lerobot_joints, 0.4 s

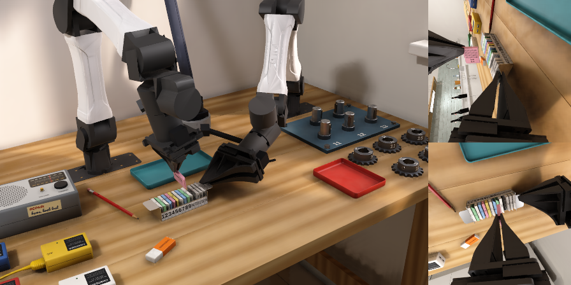R joints 8 0 112 61 77 7, 306 -221 890, 8 24 -97, -4 97 23, 5. L joints 50 31 125 -40 68 79, 306 -149 832, 26 -88 -40, -11 39 -92, 6. Camera 1063 -596 1347, -76 48 -44, 54 84 -3
{"right_j1.pos": 8.3, "right_j2.pos": 0.3, "right_j3.pos": 111.9, "right_j4.pos": 61.3, "right_j5.pos": 77.2, "right_j6.pos": 7.0, "right_grip.pos": 6, "left_j1.pos": 49.5, "left_j2.pos": 30.9, "left_j3.pos": 124.8, "left_j4.pos": -39.9, "left_j5.pos": 67.9, "left_j6.pos": 79.3, "left_grip.pos": 8}

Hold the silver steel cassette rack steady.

{"right_j1.pos": 20.8, "right_j2.pos": 5.0, "right_j3.pos": 107.1, "right_j4.pos": 63.5, "right_j5.pos": 89.6, "right_j6.pos": 18.0, "right_grip.pos": 0, "left_j1.pos": 49.6, "left_j2.pos": 30.9, "left_j3.pos": 124.8, "left_j4.pos": -39.9, "left_j5.pos": 68.0, "left_j6.pos": 79.3, "left_grip.pos": 6}
